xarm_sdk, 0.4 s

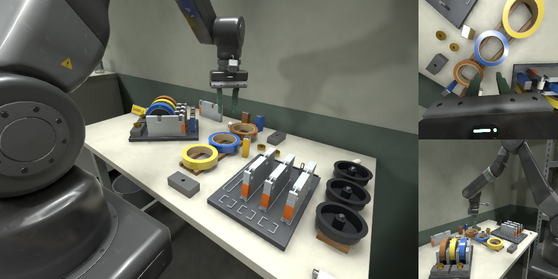R 573 -8 122, -1 -1 -100, -63 77 0, 36. Base. Camera 21 -290 331, 75 47 -46, 54 -84 1
arm.set_servo_cartesian([572.7, -8.0, 122.0, -179.9, -0.6, -140.7])
arm.set_gripper_position(275)
base.move(0.0, 0.0, 0.0)

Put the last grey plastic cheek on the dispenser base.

arm.set_servo_cartesian([636.5, 58.1, 115.0, -180.1, -0.1, -124.1])
